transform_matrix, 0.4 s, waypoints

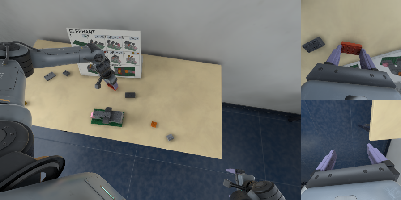R 330 -330 137, 0 0 -100, 84 54 0, 94. L 395 485 51, 1 0 -100, -3 100 0, 57. Base. Camera 205 33 863, 29 22 -93, 60 -80 0
right matrix: -0.541 0.841 0.001 0.330 0.841 0.541 0.004 -0.330 0.002 0.003 -1.000 0.137; gripper: 0.094
left matrix: -0.999 -0.035 0.006 0.395 -0.035 0.999 0.002 0.485 -0.006 0.002 -1.000 0.051; gripper: 0.057
base: 0.000 0.000 0.000

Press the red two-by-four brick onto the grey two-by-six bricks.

right matrix: -0.541 0.841 0.001 0.329 0.841 0.541 0.004 -0.330 0.003 0.003 -1.000 0.138
left matrix: -0.933 0.359 0.004 0.345 0.359 0.933 -0.001 0.431 -0.004 0.001 -1.000 0.106; gripper: 0.047
